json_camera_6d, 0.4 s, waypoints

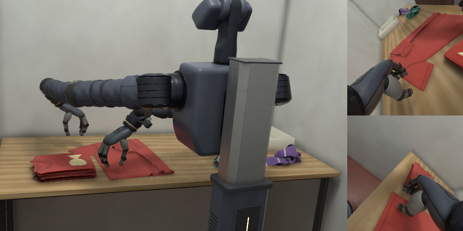R -216 172 1516, -8 97 24, -91 2 -40, 36, tips 15 22 124, 21 72 125, 4 72 125, -13 73 122, -28 75 109. L -419 73 1766, -7 97 24, -94 2 -34, 40, tips 15 -19 125, 21 -74 126, 4 -74 125, -13 -75 121, -28 -77 109. Base. Camera 610, 7 -97 -24
{"right": {"position": [-0.216, 0.172, 1.516], "rotation": [0.396, 0.251, -0.883, -0.915, 0.023, -0.403], "gripper": 0.036, "thumb": [0.015, 0.022, 0.124], "index": [0.021, 0.072, 0.125], "middle": [0.004, 0.072, 0.125], "ring": [-0.013, 0.073, 0.122], "little": [-0.028, 0.075, 0.109]}, "left": {"position": [-0.419, 0.073, 1.766], "rotation": [0.330, 0.252, -0.910, -0.941, 0.016, -0.337], "gripper": 0.040, "thumb": [0.015, -0.019, 0.125], "index": [0.021, -0.074, 0.126], "middle": [0.004, -0.074, 0.125], "ring": [-0.013, -0.075, 0.121], "little": [-0.028, -0.077, 0.109]}, "base": [0.000, 0.000, 0.000]}

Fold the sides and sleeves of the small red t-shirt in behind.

{"right": {"position": [-0.219, 0.197, 1.520], "rotation": [0.396, 0.253, -0.883, -0.912, 0.000, -0.410], "gripper": 0.036, "thumb": [0.015, 0.021, 0.124], "index": [0.021, 0.073, 0.125], "middle": [0.004, 0.072, 0.125], "ring": [-0.013, 0.073, 0.122], "little": [-0.028, 0.074, 0.109]}, "left": {"position": [-0.426, 0.121, 1.759], "rotation": [0.395, 0.255, -0.883, -0.917, 0.049, -0.396], "gripper": 0.040, "thumb": [0.015, -0.019, 0.125], "index": [0.021, -0.074, 0.126], "middle": [0.004, -0.074, 0.125], "ring": [-0.013, -0.075, 0.121], "little": [-0.028, -0.077, 0.109]}, "base": [0.000, 0.000, 0.000]}
